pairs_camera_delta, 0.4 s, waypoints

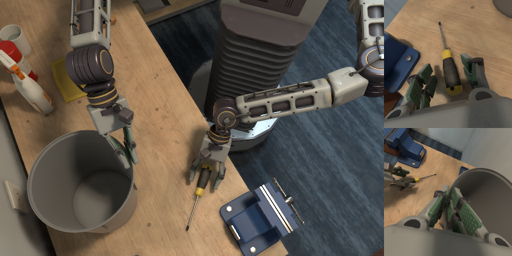R -156 68 738, 23 85 47, -85 41 -32, 10. L 42 154 960, -23 85 48, -95 -30 8, 66. Camera 972, 5 -40 -91

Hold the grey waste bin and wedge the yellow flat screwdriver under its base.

R: position x=+0 y=+0 z=+1 rotation rx=+0.2 ry=+0.0 rz=+0.0 grip=-10 | L: position x=+0 y=+0 z=+0 rotation rx=+0.0 ry=-0.2 rz=-0.4 grip=-40
